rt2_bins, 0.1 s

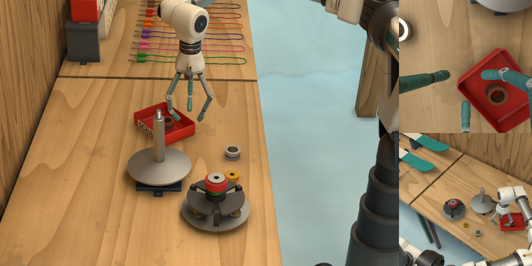R 551 -204 82, 0 0 -100, 79 -61 0, 56, tips 0 -35 199, 30 17 199, -29 17 199. Camera 689 1416 1082, -9 -83 -55, -100 9 2

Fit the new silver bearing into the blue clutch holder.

0 115 140 127 128 128 128 173 128 128 128 128 128 128 128 128 128
